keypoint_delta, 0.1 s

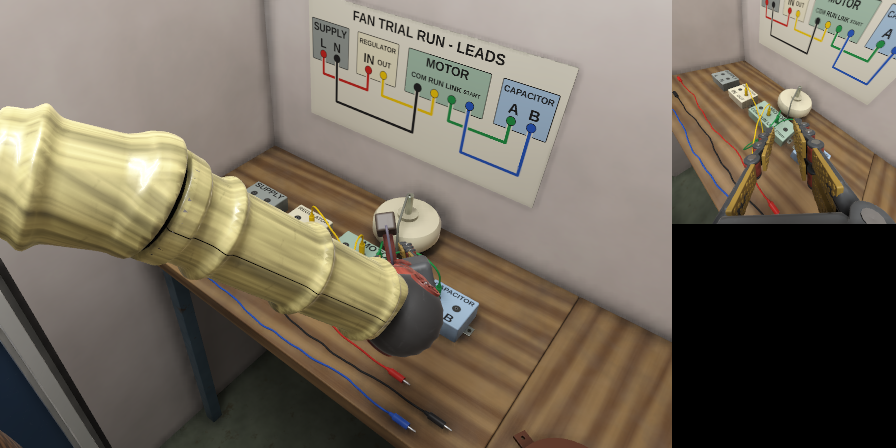R 91 569 562, 7 56 83, 97 -23 7, 30. Base. Camera 1597, 1 66 75, 100 -1 0

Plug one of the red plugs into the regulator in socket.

R489470512485540459482539476 B500500500
